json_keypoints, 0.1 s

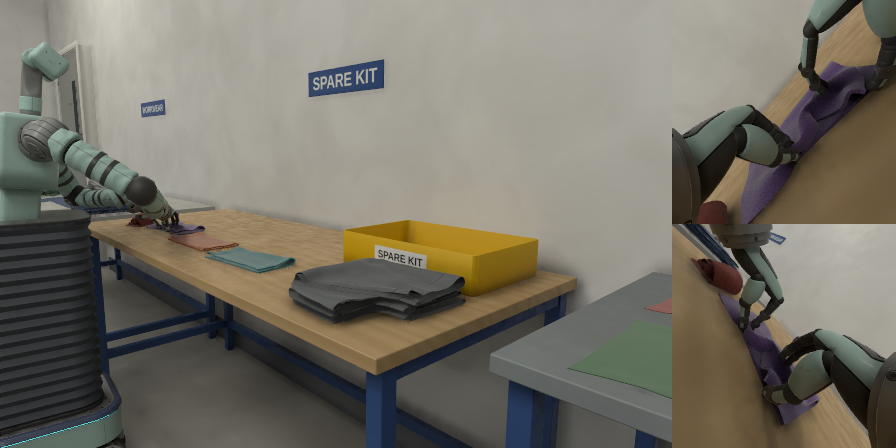R 483 24 27, 31 39 -87, 55 67 50, 40, tips 13 13 104, 18 66 105, 4 66 105. L 471 127 22, 37 2 -93, -93 -5 -37, 0, tips 13 -30 105, 16 -42 105, 5 -41 107. Base. Camera -74 -1925 349, 56 81 -16, 82 -57 0
{"right": {"points": [446.1, -22.8, 131.5, 466.8, 3.4, 12.3, 499.8, 44.2, 42.3], "thumb": [12.6, 12.9, 104.3], "index": [18.1, 65.8, 104.9], "middle": [3.9, 66.1, 105.0]}, "left": {"points": [426.9, 124.5, 133.6, 462.2, 126.4, 18.5, 480.7, 127.4, 26.0], "thumb": [12.6, -29.9, 105.5], "index": [15.8, -42.5, 105.5], "middle": [5.1, -41.4, 106.6]}, "base": [0.0, 0.0, 0.000]}

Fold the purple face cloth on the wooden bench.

{"right": {"points": [448.1, -19.5, 133.5, 469.3, 7.5, 14.6, 502.2, 48.1, 45.1], "thumb": [12.7, 12.8, 104.3], "index": [18.1, 65.9, 104.9]}, "left": {"points": [426.9, 124.3, 133.3, 462.2, 126.3, 18.2, 480.7, 127.3, 25.6], "thumb": [14.8, -54.4, 95.5], "index": [16.6, -29.1, 99.6], "middle": [4.2, -32.1, 101.3]}, "base": [0.0, 0.0, -0.001]}
